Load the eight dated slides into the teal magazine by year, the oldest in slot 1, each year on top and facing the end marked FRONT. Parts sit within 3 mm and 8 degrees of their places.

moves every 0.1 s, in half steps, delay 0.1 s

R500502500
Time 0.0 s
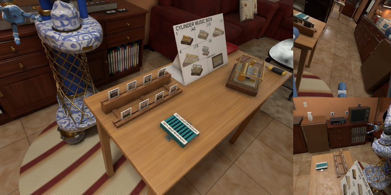C542 R370575439561507421421509439142t500418647i571541647m429541647e342492495

B503501500
B512503500
B522506500
B532509500
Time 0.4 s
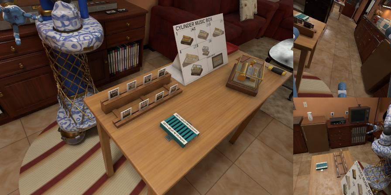C542 R373575437561507421421510439142t500418647i571541647m429541647e344492494

B539511500
B542512501
B543512501
B540512500
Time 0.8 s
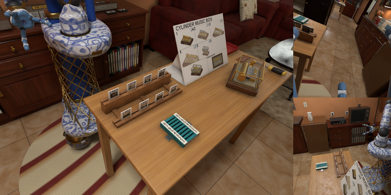C542 R388575427561507421421509439142t500418647i571541647m429541647e357492484

B534510500
B526507500
B516504500
hold
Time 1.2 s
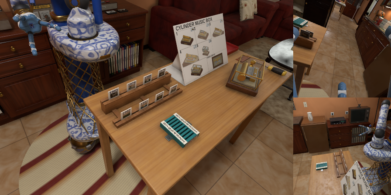C542 R399575418561507421421509439142t500418647i571541647m429541647e370492475

hold
hold
hold
hold
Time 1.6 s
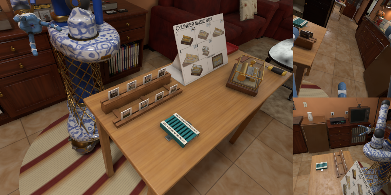C542 R399575418561507421421509439142t500418647i571541647m429541647e371492474

hold
hold
R501504498503498499500
R505508496507492497500
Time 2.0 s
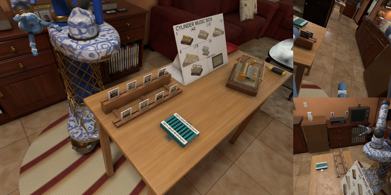C542 R399575418562507421421510439142t500418647i571541647m429541647e371492474

R510510492511488493500
R513514489515482490500
R517518484521476489500e508500460
R520522479528472489500e511500451
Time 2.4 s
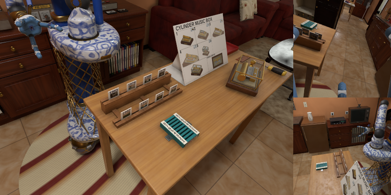C542 R402578416571510430430520432142t500418647i571541647m429541647e371493470

R523526477535468488500e514498446
R527528474540466492500e519500441
R533530469547464496500e528500435
R536532463552464499500e535502430
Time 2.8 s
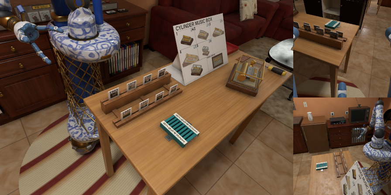C542 R408583412587521455450545426142t500418647i571541647m429541647e373495458

R541532459555464505500e543504428
R547532454557466514500e554504425
R554532449559468522500
R562532444559470531500
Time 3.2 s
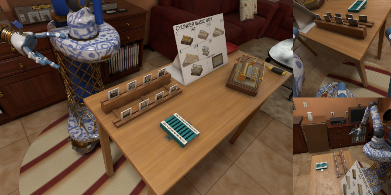C542 R418590404592538493465572440142t500418647i571541647m429541647e381497441

R571528440554474538500
R582524438549480543500
R595520436542486551500
R607516439532490555500
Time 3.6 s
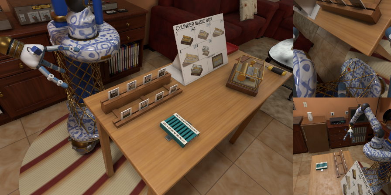C542 R434596391575559529451580464142t500418647i571541647m429541647e398499425

R620510441522496556500
R633506447514500555500
R641502457504504551500e609508494
R644498459493508550500e605508505
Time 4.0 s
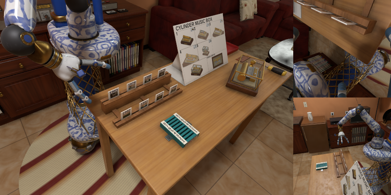C542 R461598380544579543423558473142t500418647i571541647m429541647e423502417

R638500453479510546500e602510513
R637500447469512540500e601512519
R639492448461514530500e594510526
R641482459457516521500e585508533
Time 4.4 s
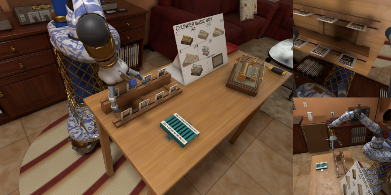C542 R491598369518595527407526474142t500418647i571541647m429541647e446506419

R639474472459516513500e576508537
R630470485462512505500e564506537
R618470494468510499500
R601472503473510495500
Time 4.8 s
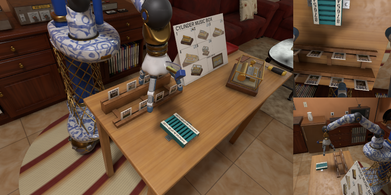C542 R521592364512599497403511478142t500418647i571541647m429541647e464509425

R581476505478508494500
R560480506484504495500
R537488504489502496500
R518496501
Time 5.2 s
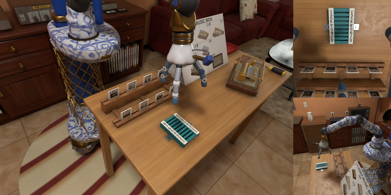C542 R536587364514598484402511482142t500418647i571541647m429541647e473511432

hold
hold
hold
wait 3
R498504499
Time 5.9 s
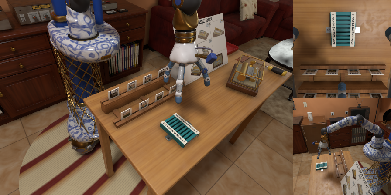C542 R538586365515597481402512482142t500418647i571541647m429541647e474511433

hold
hold
hold
R495504504500498500500t500506500i495497500m505497500e489492498
R490504508497494501500t500511500i490495500m510495500
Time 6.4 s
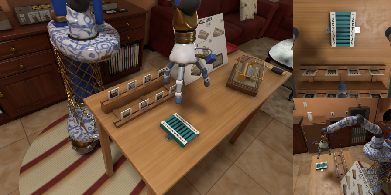C542 R538586364515597481402512482142t500418647i571541647m429541647e474511433

R482504515495490501500t500511500i490494500m510494500
R477508523492486502500t500509500i491495500m509495500
R469510528490480501500t500507500i491494500m509494500
R464510529489478503500t500505500i491495500m509495500
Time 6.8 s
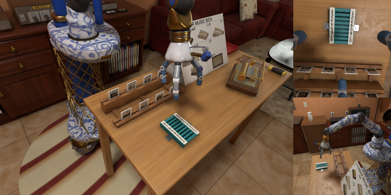C542 R535587367516596479404510474122t500431647i559534647m441534647e470505435

R463510531490478505500t500505500i491495500m509495500
R464512532490478505500t500506500i491495500m509495500
R463512531489478503500t500508500i491495500m509495500
R463512531489478503500t500508500i490494500m510494500
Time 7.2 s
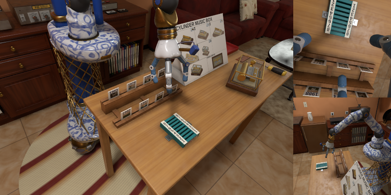C542 R528589373517595474409506459103t500437647i550529647m450529647e464496441

R463512531491478504500t500508500i496498500m504498500
R464512529490478505500t500508500i496498500m504497500
R463512531488478504500t500508500i497498500m503498500
R463512531489478503500t500504500i499499500m501499500
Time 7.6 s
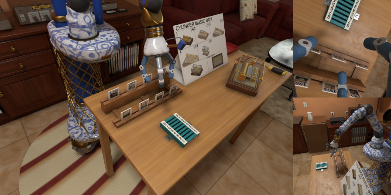C542 R519592380521593469417500444083t500447647i541524647m459524647e458490447

R463512531491478504500t500506499i488493498m512493498
R464512529490478505500t500502500i499499500m501500500
R463512531488478504500t500507499i493496499m507496499
R463512531489478503500t500501500i504503500m496503500
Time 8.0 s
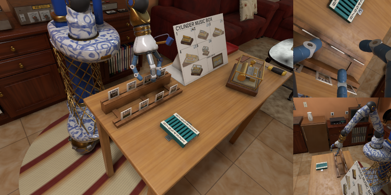C542 R510594387524590464430491430066t500455647i534519646m466519646e453485452

R464514529491478504500
R465518528490478505500
R465522528488478504500
R466524529489478503500
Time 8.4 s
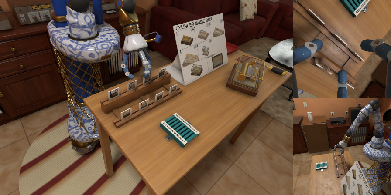C542 R502597393529587460443483420070t500457646i537522646m463522646e449482457

R475528522491480504500
R482530515491482504500
R490524508493488503500
R495516504497494501500
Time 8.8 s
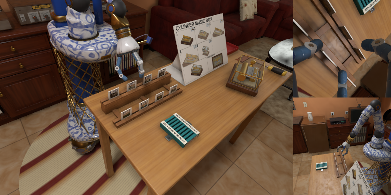C542 R497602398533585459455476414071t500456647i537522646m463522646e452482460

R497510501
hold
hold
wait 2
R499510495
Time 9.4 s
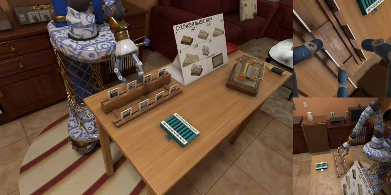C542 R496604398534584458459473413071t500456647i537522646m463522646e454483460

R496520491
R495530492e527514493
R496532495t500502500i498499500m501499500e531516495
R498526499t500503500i496497500m504497500e522512495
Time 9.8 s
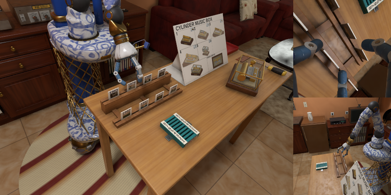C542 R495608397534584458459474413071t500456647i537522646m463522646e458485458

R498518499t500502500i499499500m501499500e512506496
R498510499t500503500i497498500m503498500e503502499
Rt500499500i501500500m499500500e497500501
Rt500499500
